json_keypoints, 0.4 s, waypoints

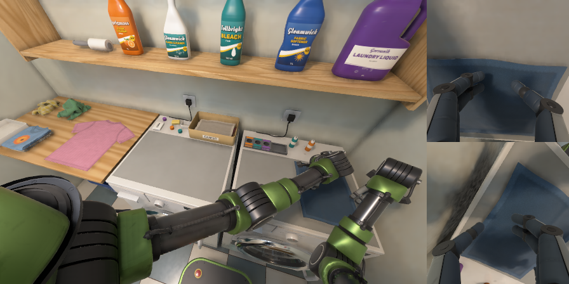R 553 -501 73, 0 0 -100, -65 76 0, 46, tips 0 -32 146, 12 31 147, -12 31 147. L 592 -309 43, 0 -4 -100, 100 1 0, 45, tips 0 32 145, 12 -31 147, -12 -31 147. Base. Camera 112 18 706, 66 19 -73, 27 -96 0
{"right": {"points": [553.0, -501.6, 193.0, 574.7, -526.3, 72.9, 531.7, -475.9, 73.1], "thumb": [0.0, -32.1, 145.6], "index": [11.5, 31.1, 146.7], "middle": [-11.5, 31.3, 146.8]}, "left": {"points": [592.7, -304.4, 163.2, 625.0, -308.3, 43.1, 559.7, -309.2, 43.3], "thumb": [0.0, 31.6, 145.5], "index": [11.5, -30.8, 146.8], "middle": [-11.5, -30.9, 146.9]}, "base": [0.0, 0.0, 0.000]}

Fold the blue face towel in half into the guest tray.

{"right": {"points": [553.2, -501.9, 192.2, 574.7, -526.3, 72.1, 531.9, -476.2, 72.3], "thumb": [0.0, -32.6, 145.5], "index": [11.5, 31.6, 146.7], "middle": [-11.5, 31.8, 146.7]}, "left": {"points": [592.0, -305.5, 140.0, 625.3, -308.9, 20.2, 559.9, -309.9, 19.9], "thumb": [0.0, 31.9, 145.5], "index": [11.5, -30.8, 146.9], "middle": [-11.5, -30.9, 147.0]}}
